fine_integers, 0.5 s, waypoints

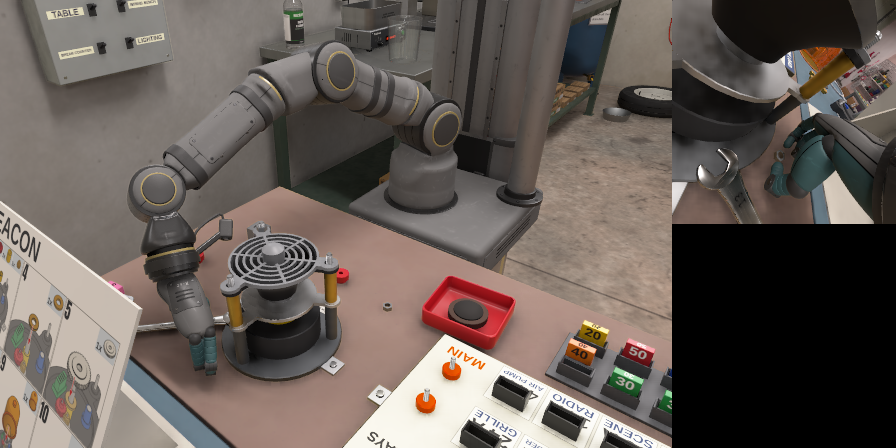R 619 27 1, 0 0 -100, 46 89 0, 14, tips 14 21 90, 14 58 91, 5 37 62. Base. Camera 852 441 470, -65 -55 -52, -64 77 -2
61925,2691,98,-7380,-30491,8,1398,1383,2073,9037,1423,5800,9135,521,3662,6201,0,0,0

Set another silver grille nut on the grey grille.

61918,2698,-362,-7373,-30498,15,695,1483,2573,9037,1528,5384,9105,520,3664,6212,-1,-9,-4
